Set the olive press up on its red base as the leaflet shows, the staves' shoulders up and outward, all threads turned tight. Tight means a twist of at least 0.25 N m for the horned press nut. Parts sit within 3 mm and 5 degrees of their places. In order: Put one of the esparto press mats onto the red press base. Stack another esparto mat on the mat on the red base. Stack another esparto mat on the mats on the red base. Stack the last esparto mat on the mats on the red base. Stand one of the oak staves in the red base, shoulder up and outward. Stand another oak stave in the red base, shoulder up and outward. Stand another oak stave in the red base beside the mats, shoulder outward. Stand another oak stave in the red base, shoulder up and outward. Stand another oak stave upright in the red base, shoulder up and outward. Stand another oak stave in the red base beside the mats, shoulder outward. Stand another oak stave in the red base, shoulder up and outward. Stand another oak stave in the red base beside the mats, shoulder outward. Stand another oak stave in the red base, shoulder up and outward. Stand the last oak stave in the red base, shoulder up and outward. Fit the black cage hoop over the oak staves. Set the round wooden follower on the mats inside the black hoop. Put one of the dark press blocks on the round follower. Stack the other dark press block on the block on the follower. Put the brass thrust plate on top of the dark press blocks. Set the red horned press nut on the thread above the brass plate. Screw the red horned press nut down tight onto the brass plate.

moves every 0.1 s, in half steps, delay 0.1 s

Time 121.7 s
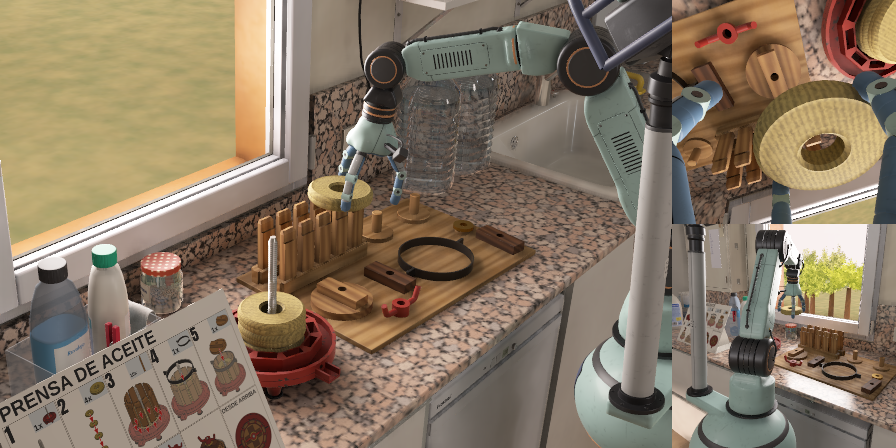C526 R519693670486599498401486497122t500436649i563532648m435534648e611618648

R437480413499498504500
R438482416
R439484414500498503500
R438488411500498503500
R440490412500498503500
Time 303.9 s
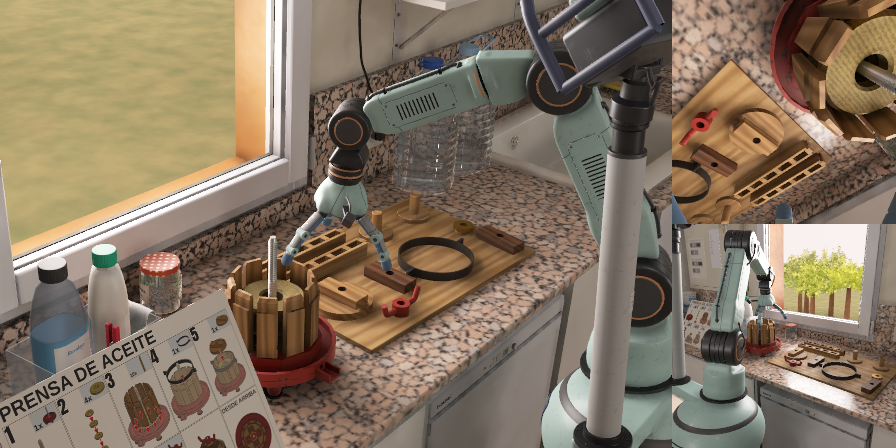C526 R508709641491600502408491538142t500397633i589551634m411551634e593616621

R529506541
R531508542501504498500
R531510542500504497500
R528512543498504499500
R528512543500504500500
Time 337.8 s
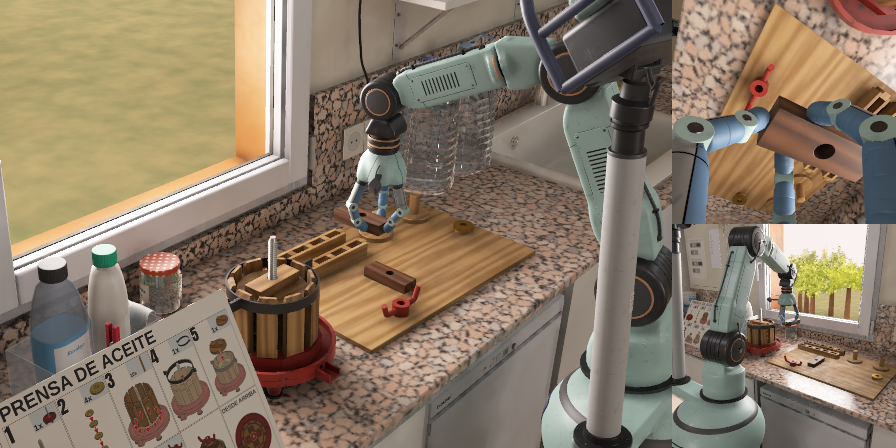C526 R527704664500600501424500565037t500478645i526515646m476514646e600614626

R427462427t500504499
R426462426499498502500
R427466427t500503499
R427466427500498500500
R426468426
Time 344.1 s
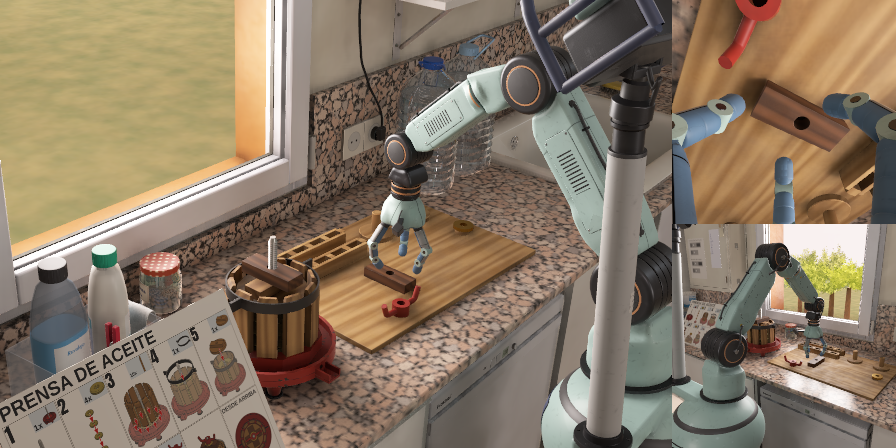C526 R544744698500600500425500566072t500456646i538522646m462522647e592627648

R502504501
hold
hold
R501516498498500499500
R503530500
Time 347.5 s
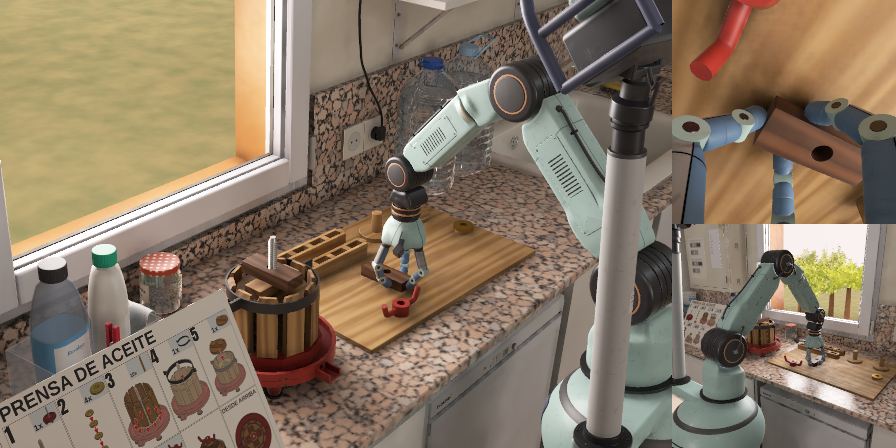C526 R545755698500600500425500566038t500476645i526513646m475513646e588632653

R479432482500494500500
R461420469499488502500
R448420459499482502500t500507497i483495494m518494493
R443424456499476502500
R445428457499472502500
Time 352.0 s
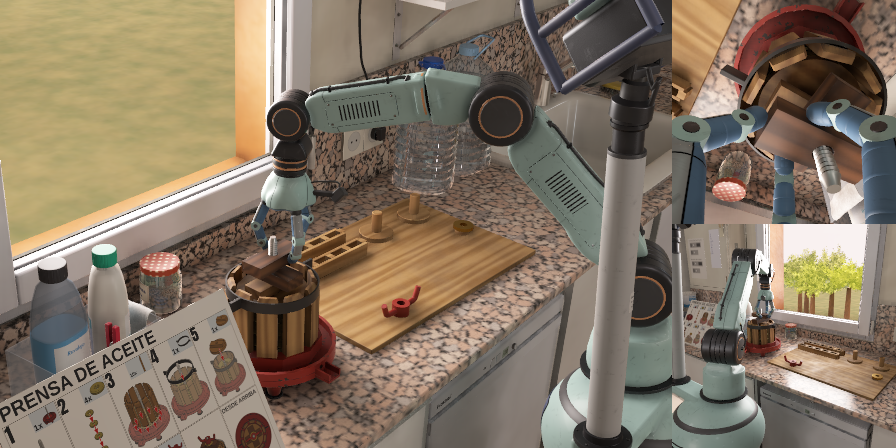C526 R486706637498600498439497421039t500476645i526515646m475514646e572631622

hold
R500498500
Rt500502500i486496495m514495495
Rt500501500i495499499m505499499
Rt500499500i501501500m499501500
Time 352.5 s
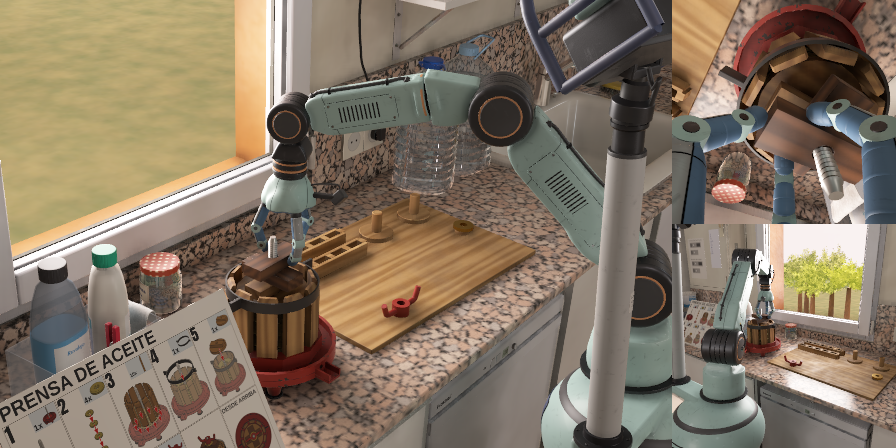C526 R486707637498600498439497421039t500476645i526515646m475514646e572631622

Rt500497500i503502500m498502500
Rt500495500i504503500m496503500
Rt500488501i508505500m492505500
Rt500489501m493504500
Ri503502500m496503500
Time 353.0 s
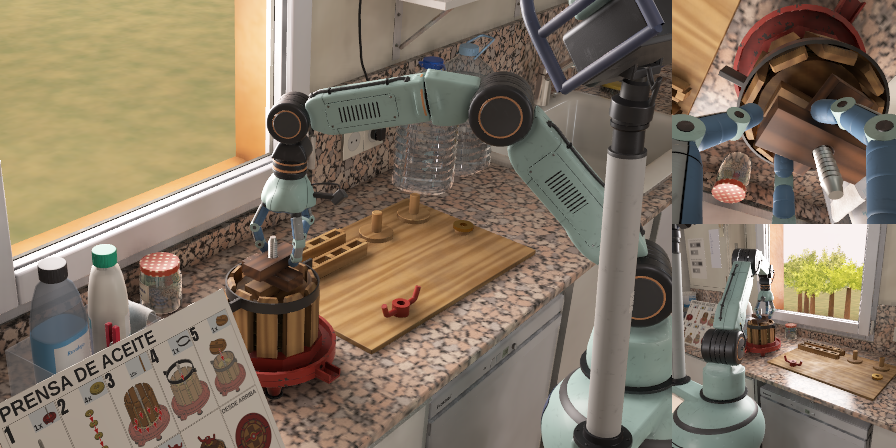C526 R486707637498600498439497421050t500470646i530518646m470517647e572631622

Rt500496500m499501500
Rt500498500
R500496500t500496500i502501500m497501500
R500478500
R503460502500502500500
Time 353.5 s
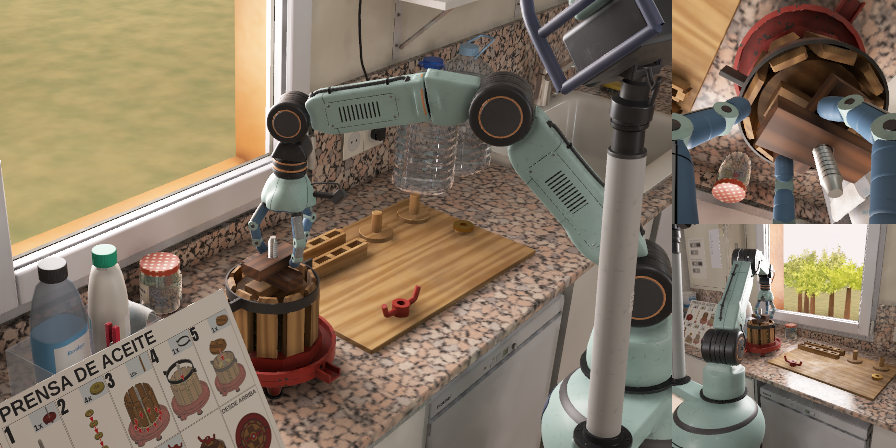C526 R486706637498600498439497421064t500460646i534520646m465520647e572631622

R519464521500504500500m499501500
R537478544500508500500
R554496565498514499500
R566510578498520499500
R567522584501526498500
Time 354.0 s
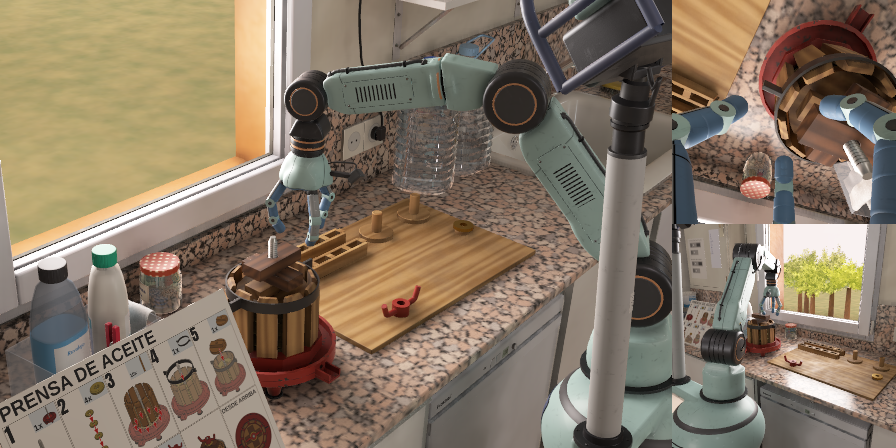C526 R495700648498600497433497426067t500459646i536521646m464521647e578626625

R567526584501530498500
R567528581501532498500
R562528578501536498500
R557526571500538497500
R553524566500538497500
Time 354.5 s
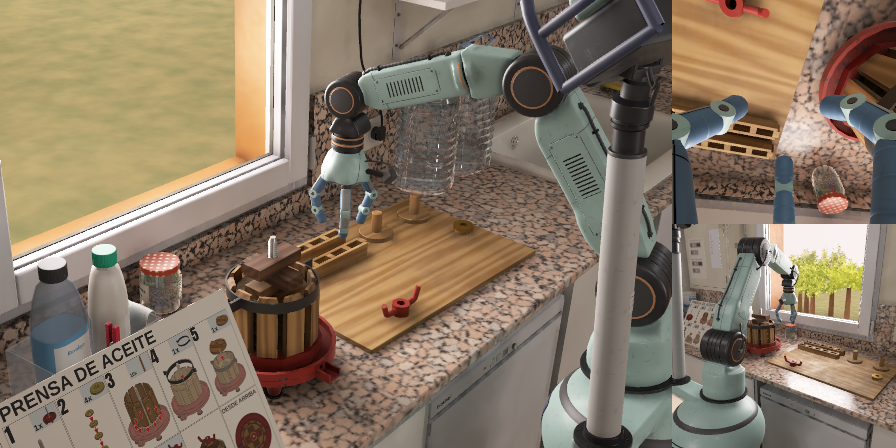C526 R513708670498600498414497450067t500459646i536521646m464521647e588622632

R548524563501538498500
R545524560501538498500
R543522556501538498500
R543522554501538498500
R541520552501536498500
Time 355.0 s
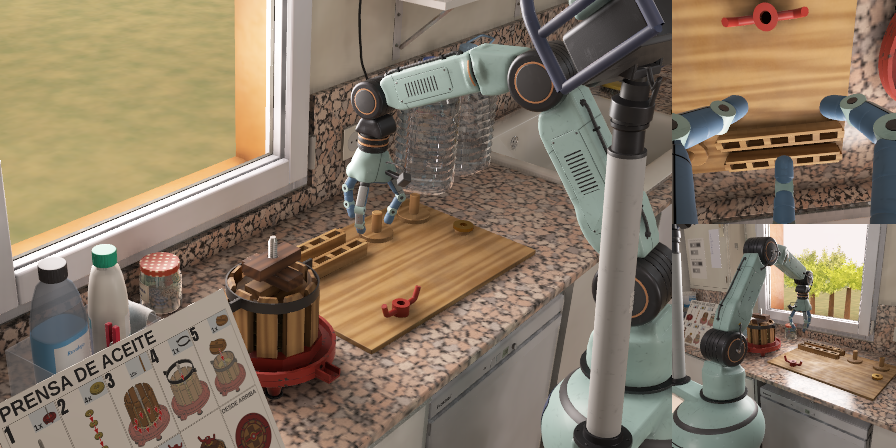C526 R526714686499600498401498483067t500459646i536521646m464521647e592622638

R538520553501538498500
R540520554501538498500
R539520551500538500500
R539520551500538500500
R539520551501538498500
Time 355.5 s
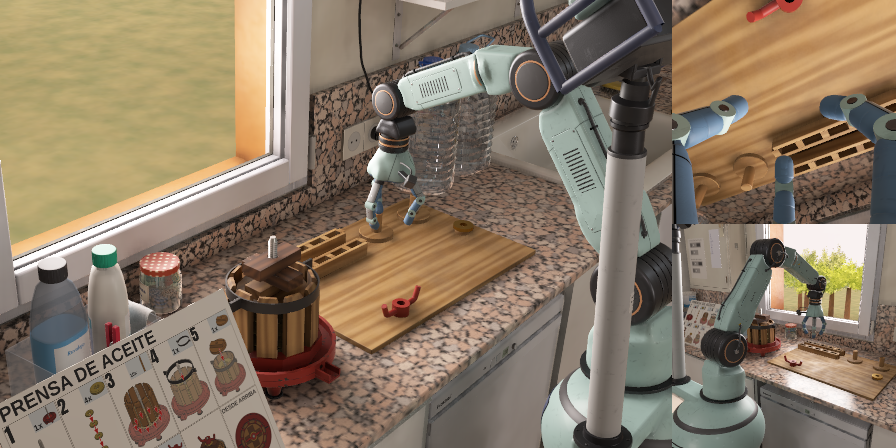C526 R537719700499600498402499519067t500459646i536521646m464521647e594623644

R540518554501538498500
R541518555501538498500
R543520556501538498500
R545520558501538498500
R547522561500538500500
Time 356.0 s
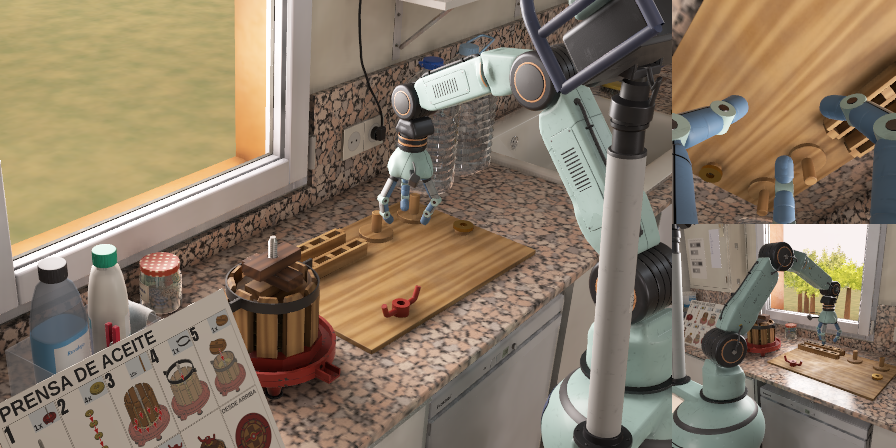C526 R548725715500600499415500552067t500459646i536521646m464521647e596627652

R549522565500538500500
R555524570501538498500
R560524577503538500500
R562526581503534500500
R565528584501532498500
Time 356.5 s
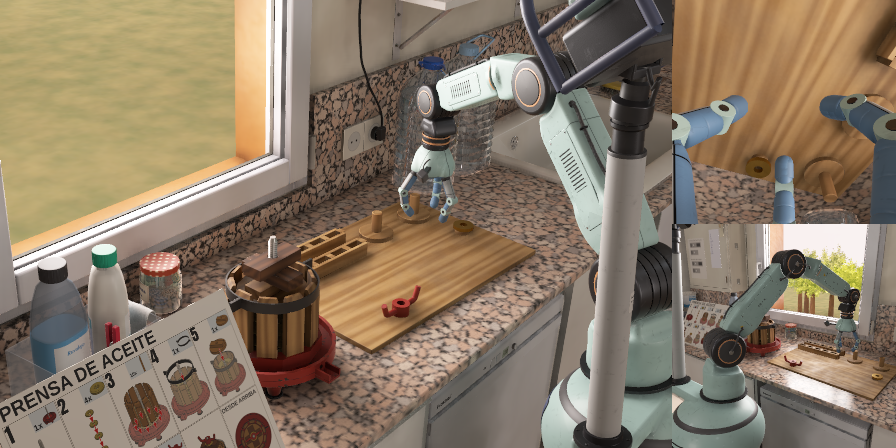C526 R562731734499600499439500579067t500459646i536521646m464521647e600633663

R565530584501528498500
R566532586503524500500
R566534583502520501500
R564536579500518500500
R549540561501512498500
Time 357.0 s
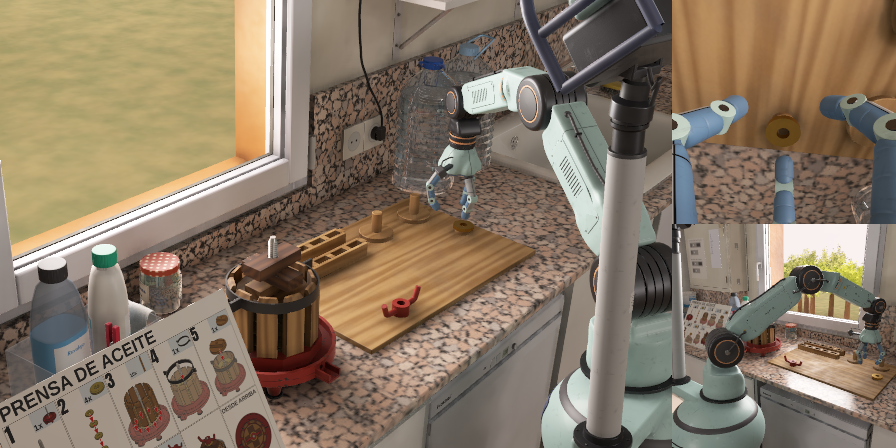C526 R580739757500600499458500591067t500459646i536521646m464521647e605646678

R535540543503508500500
R516524522
hold
hold
hold
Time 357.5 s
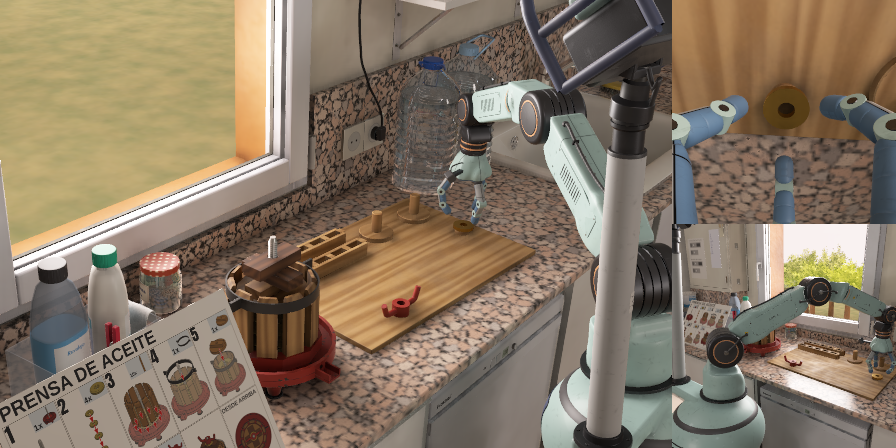C526 R586746765500600500463500593067t500459646i536521646m464521647e609656686

R497522500
R496542502
R498544503
R499532502
R500518500
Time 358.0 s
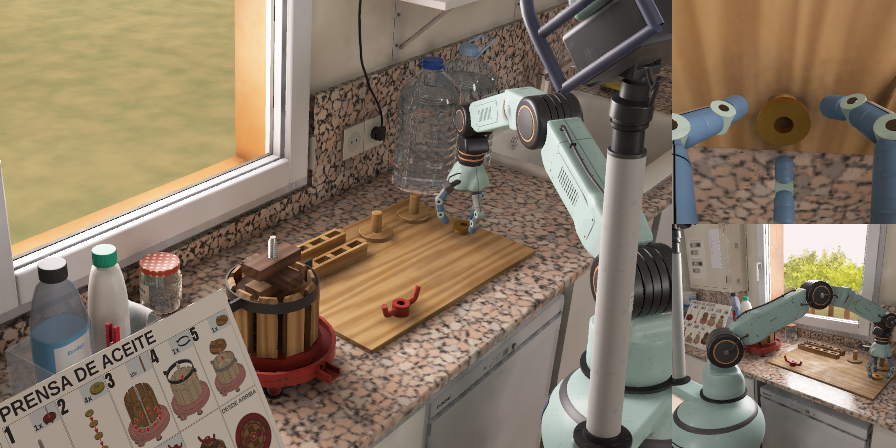C526 R586753766500600500463500593067t500459646i536521646m464521647e608659687

hold
hold
Rt500504500i496498500m504497500
hold
Rt500504500
Rt500504500i496498500m504498500
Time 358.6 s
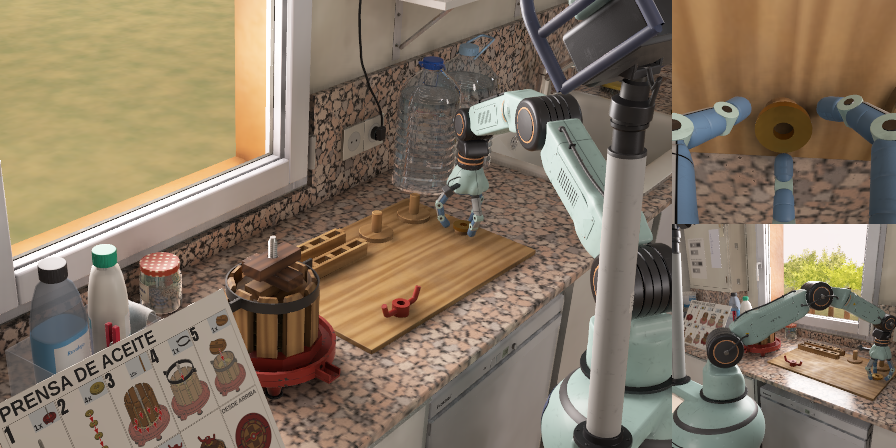C526 R586755765500600500463500593060t500462646i533519646m467519647e608660688

Rt500504500i496498500m504498500
Rt500504500i496498500m504498500
Rt500504500i496498500m504498500
Rt500504500i497498500m504498500
Rt500504500i497498500m504498500
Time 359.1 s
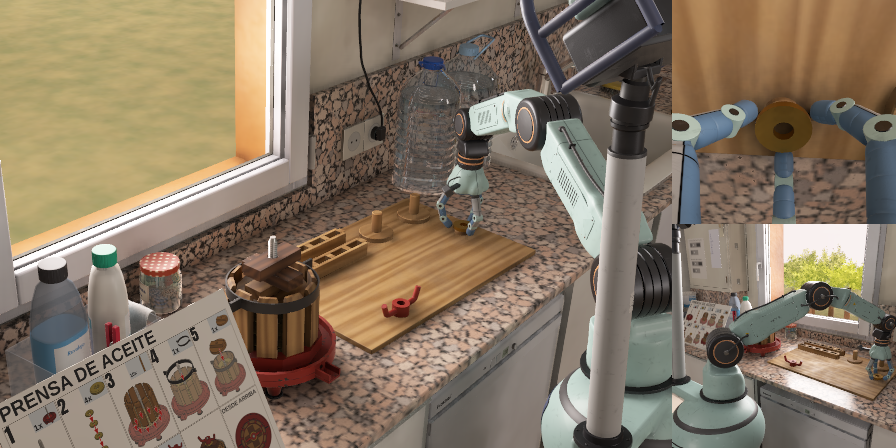C526 R586755765500600500463500593049t500468646i528516646m472516647e608660688

Rt500504500i497498500m504498500
Rt500504500i497498500m504498500
Rt500499500i497498500m500500499
Rt500504499i496497499m506497498
Rt500508497i490494496m512493495
Rt500513496i486492494m516490494
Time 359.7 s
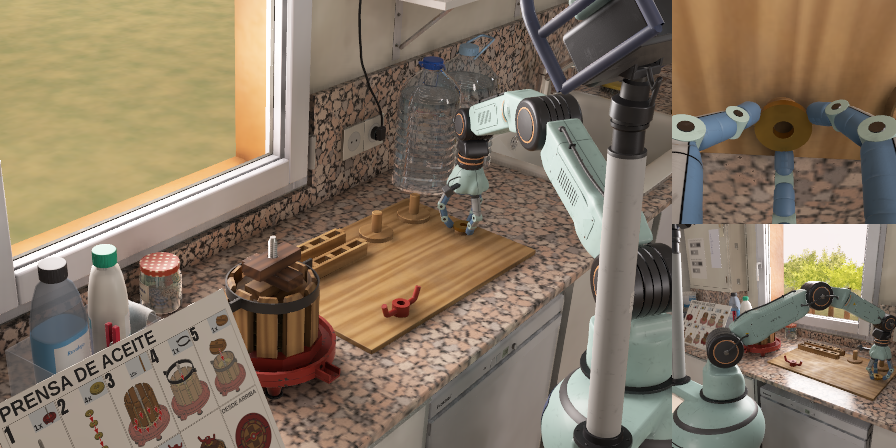C526 R586755765500600500463500593043t500470647i525515647m474515646e608660688

hold
Rm513491494
hold
Ri487492494
R500496500
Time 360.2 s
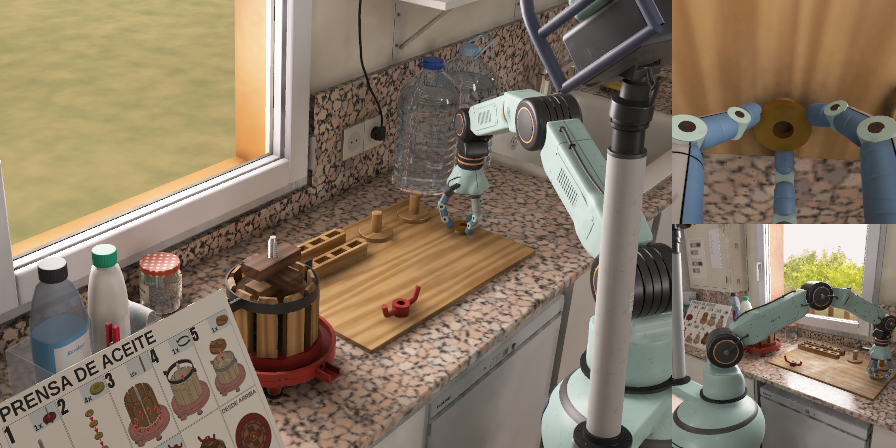C526 R586755765500600500463500593040t500471646i524514646m476514646e608660688

R498480499
R493460492
R475450469498498499500
R457450444498496499500
R443454426500494500500
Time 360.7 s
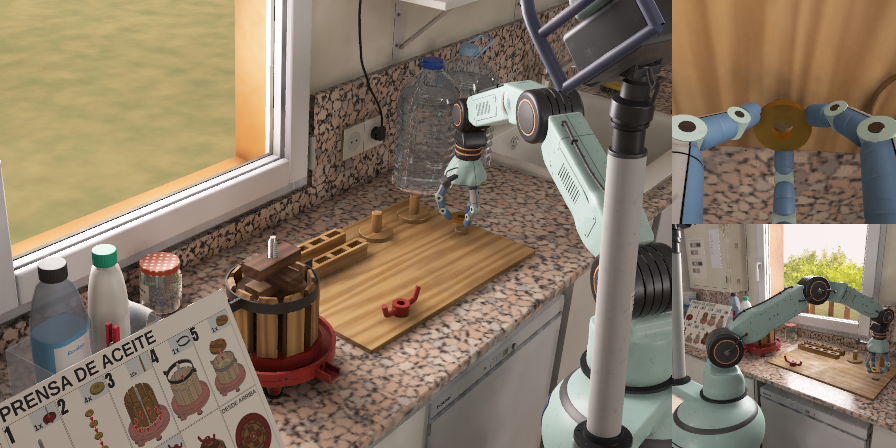C526 R582747761500600500462500593040t500471646i524514646m476514646e607655685

R438456419500492500500
R436460418500490500500t500512495i488491495m513491494
R436462418500490500500
R436462418498488499500
R434460417497486500500
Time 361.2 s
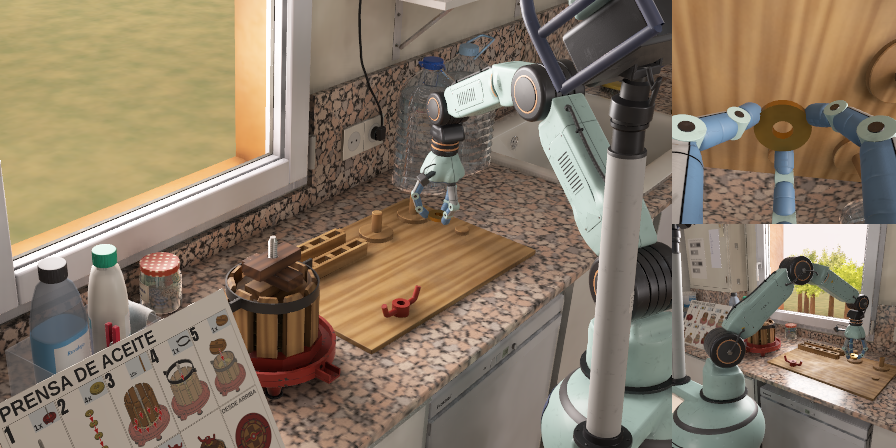C526 R565736739500600501455499589040t500471646i524514646m476514646e601638670

R434460417497484500500
R438460419499482502500
R438460419499478502500
R437458417497474500500m512490495
R438456419498472499500
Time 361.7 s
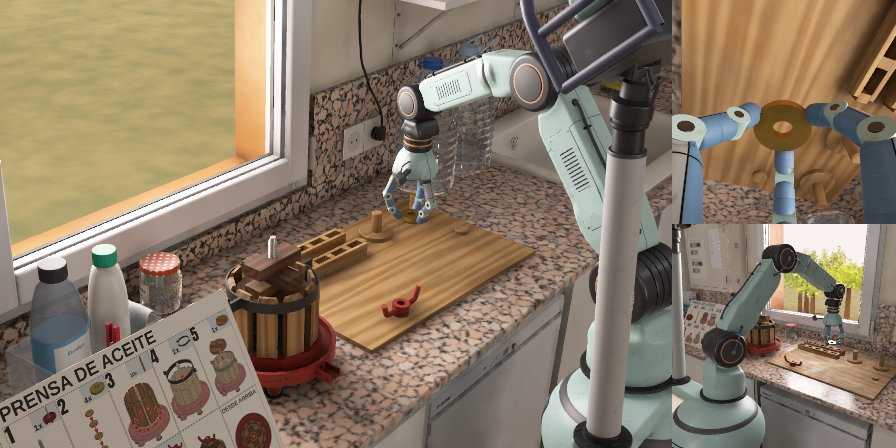C526 R548725717500600500440500580040t500471646i524514646m476514646e597628655

R438454422500470500500
R441454422499466502500
R440452419499464502500
R441452422498466499500
R438452422498466499500
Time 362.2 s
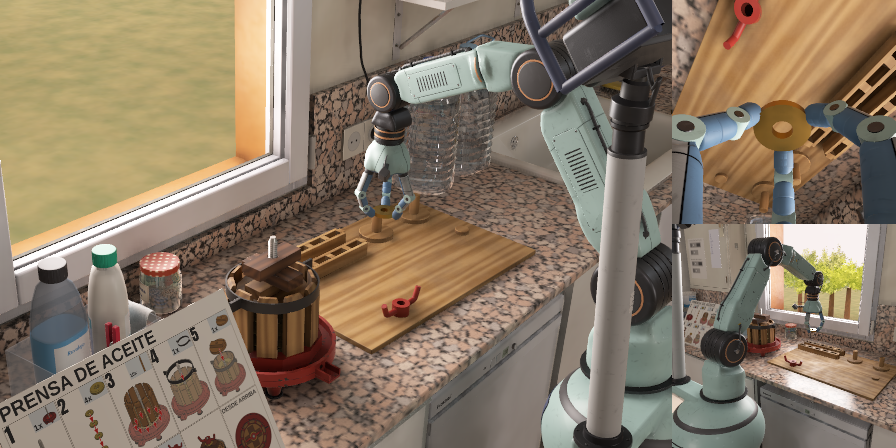C526 R532713695500600500418500558040t500471646i524514646m476513646e594622642

R438452422499466502500
R439452421499468502500
R438454419499470502500
R438456419500474500500
R438460419500478500500
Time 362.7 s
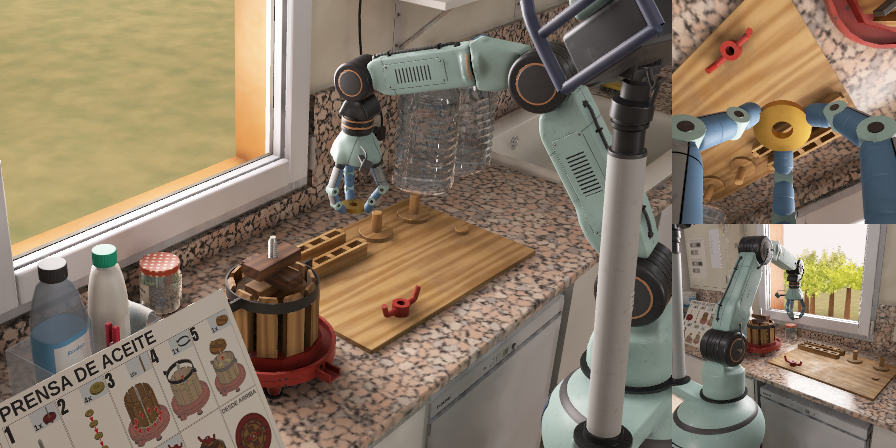C526 R515700673500600500405500531040t500471646i524514646m476513646e590621633

R436462418497478500500i489491495
R434466417497482500500
R434470417500486500500
R435474416500488500500
R434478414500488500500
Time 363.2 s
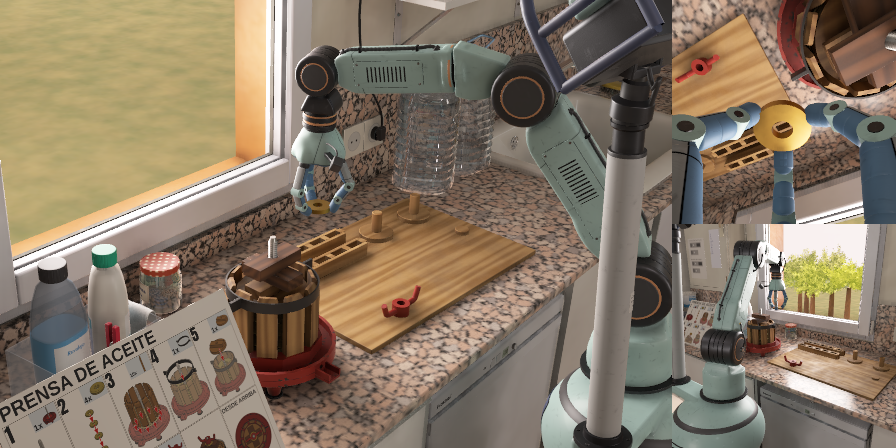C526 R498690651500600500401500515040t500471646i524513646m476513646e582624627

R433486416499490502500
R434494417499492502500
R447510434
R466524455500498500500
R482518477
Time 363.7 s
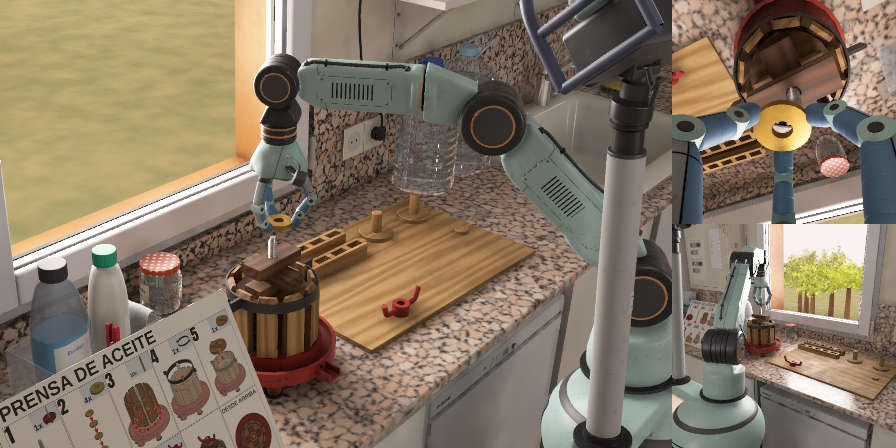C526 R482689631500600500400500508040t500471646i524513646m476513646e568634619

hold
hold
hold
Ri489490495m512490494
R500502500
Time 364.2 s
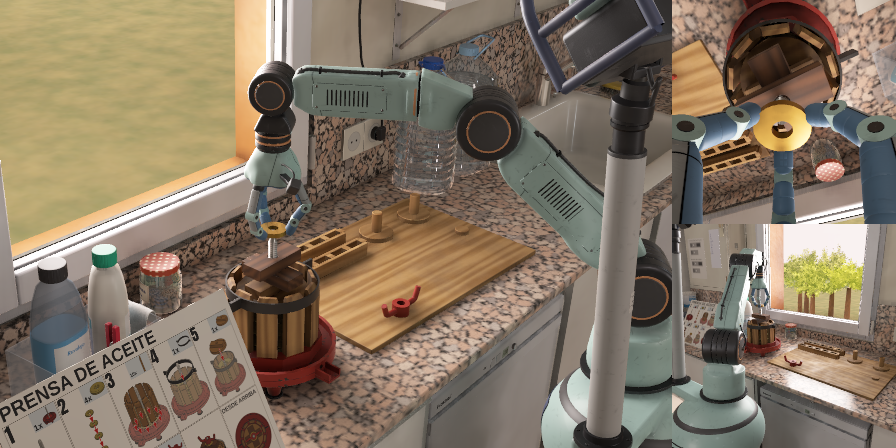C526 R480691629500600500400500507040t500471646i524513646m476513646e566636618

R499508502500498500500
R499516502
R499522502
R500526500
R500530500
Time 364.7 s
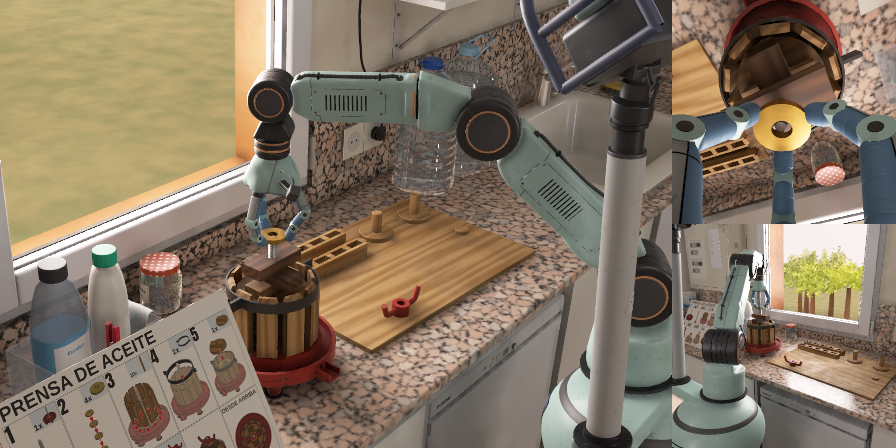C526 R480695629500600500400500507040t500470646i524513646m476513646e566636618

R501534498
R501530498
R500522500
R500512500i490491495m511490495
hold
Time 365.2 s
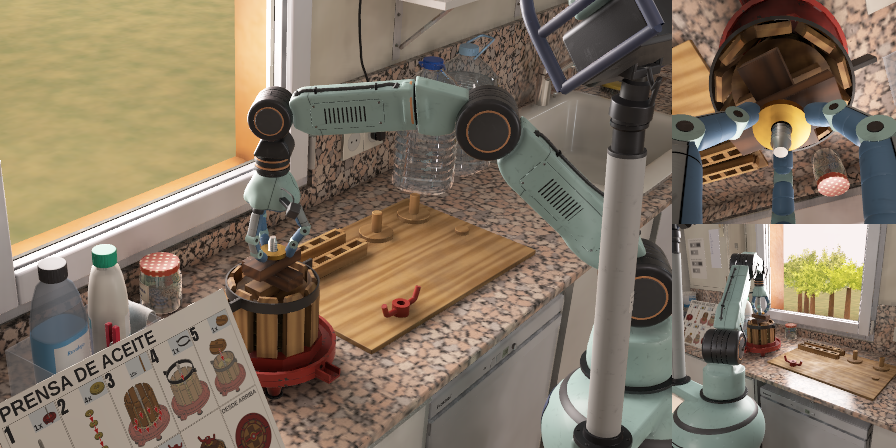C526 R480702629500600500400500507040t500470646i524513646m476513646e566636618

hold
R501502498501500498500t500510497i492493497m509493496
Rt500504499i497498499m503498499
Rt500499500i501500500m499501500
Rt500497500i503501500m498501500
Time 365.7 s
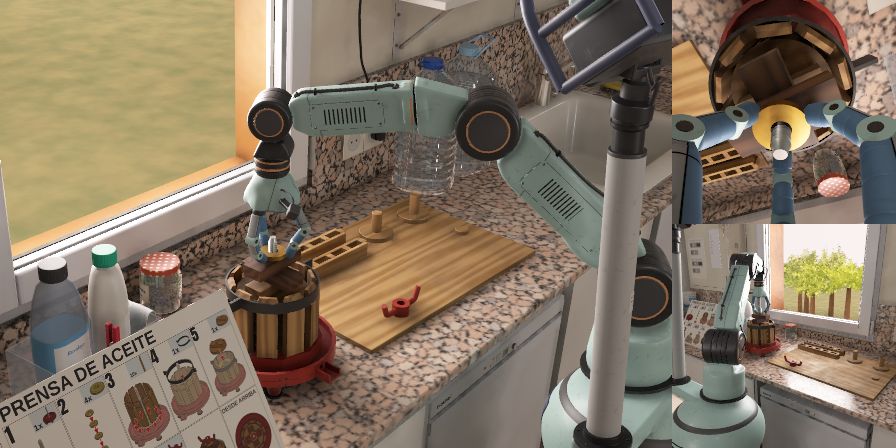C526 R480702629500600501400500507041t500470646i524513646m475513646e566636618

R500500500t500495500i505502500m496502500
Rt500490500i511506501m490506500
Rt500493500i513508501m491506500
Ri512508501m494505500
Ri510507501m499502500
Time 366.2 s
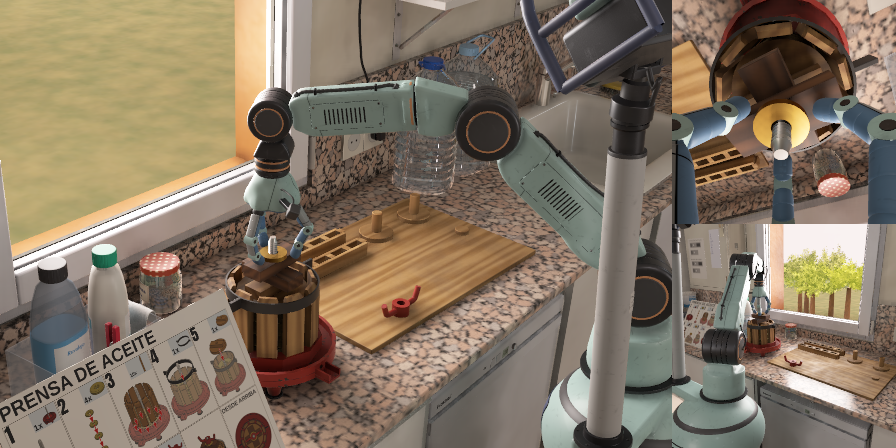C526 R480702629501600501400501507062t500460647i533518646m466519647e566636618

hold
R500498500t500505500i500500501m504498500
R500476500i497498500m504498500
R503452500t500501500i498499500m501500500
R521440498502504501500t500504499i494496499m506497499
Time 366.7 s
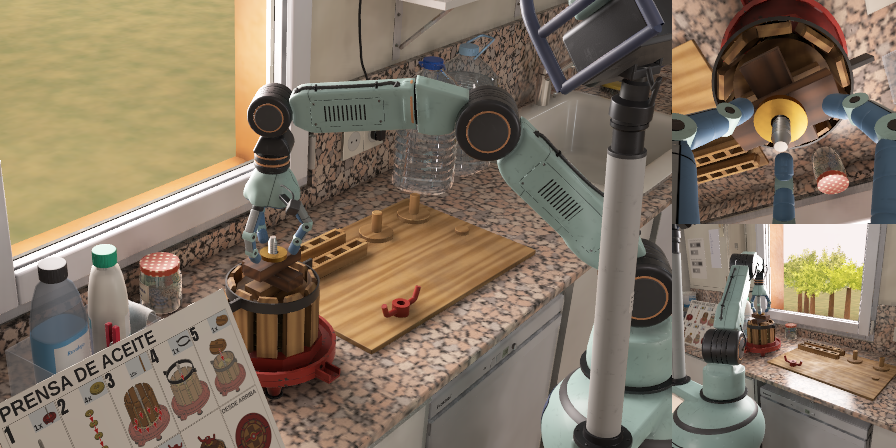C526 R480699629501600501400501507061t500464647i537521646m468518647e566636618

R544444500500508503500t500508498i488493498m511493497
R572476510499516502500t500501500i496498500m501499500
R589516523499524502500t500499501i500500501m499500501
R591542535499528502500t500496501i501501501m495503501
R588556542497530500500m497502501
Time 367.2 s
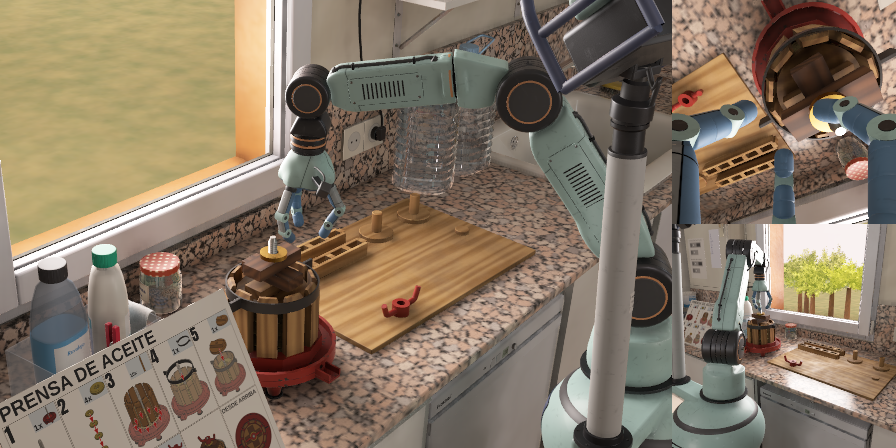C526 R497694632498600501402498521052t500466646i531518646m472516646e581623618

R581562549498532499500
R575564553500532500500
R572566558500530500500
R569566558498528499500
R567566561500526497500
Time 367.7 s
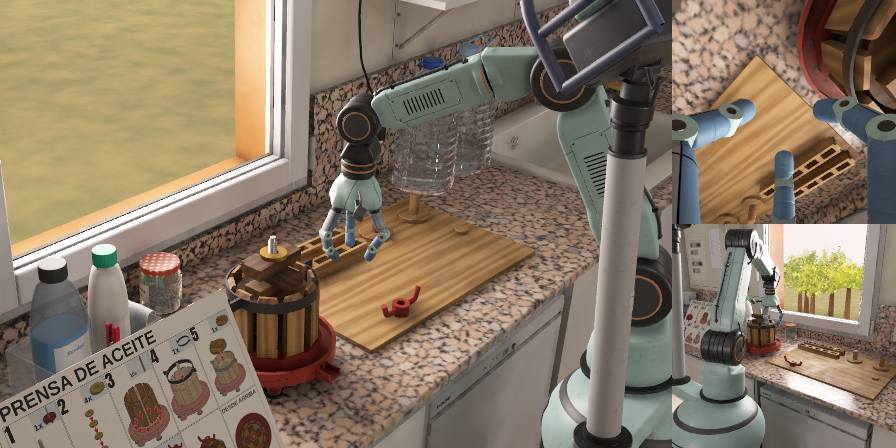C526 R518711646498600500412498548054t500465646i531518646m470518647e595615622

R563566563501522498500
R560566564501520498500
R562570565501518498500
R559572565500514497500
R554572562501512498500
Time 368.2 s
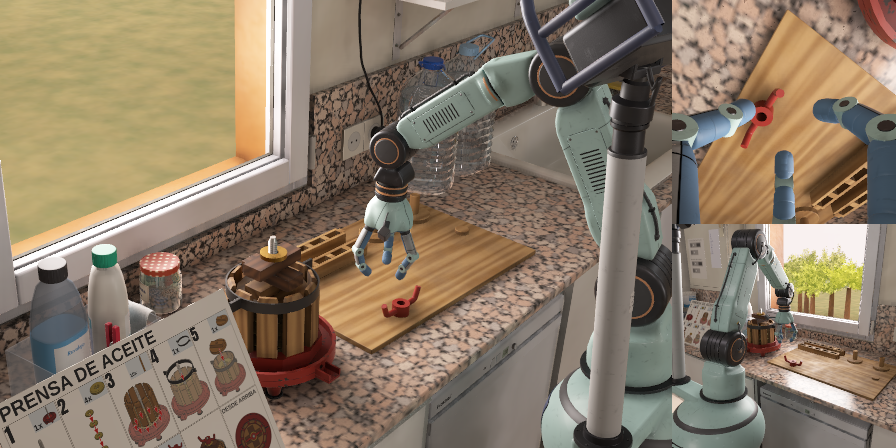C526 R535729663499600500423499564054t500465646i531518646m470518647e597616628

R539566546501508498500
R523556527501504498500
R512536511
hold
hold
